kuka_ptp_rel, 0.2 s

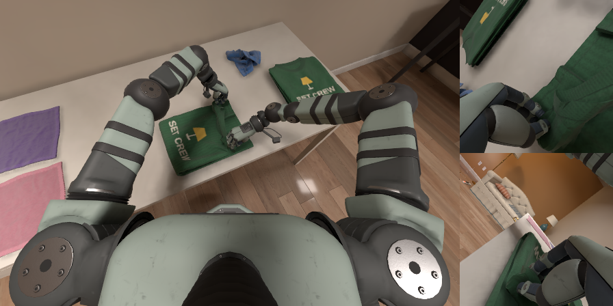R joints 94 27 42 90 -13 -48 -114, 401 -10 848, -19 44 -88, -37 80 48, 2, tips 13 25 104, 17 40 105, 5 39 106, -10 38 102. L joints 91 -1 56 32 46 -37 -104, 622 52 846, -11 22 -97, -40 88 25, 0, tips 15 -38 102, 17 -51 104, 4 -49 105, -10 -47 102. Torso joints 723. Base. Head 0 66. Camera 115 -1 1432, 40 0 -91, 0 -100 0

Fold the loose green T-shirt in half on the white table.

R: PTP_REL {A1 -0.30, A2 0.03, A3 -0.20, A4 -0.32, A5 -0.16, A6 -0.18, A7 -0.25}
R: GRIP(0.0)
L: PTP_REL {A1 -0.74, A2 2.82, A3 3.73, A4 3.62, A5 -1.62, A6 3.80, A7 -0.53}
L: GRIP(0.3)
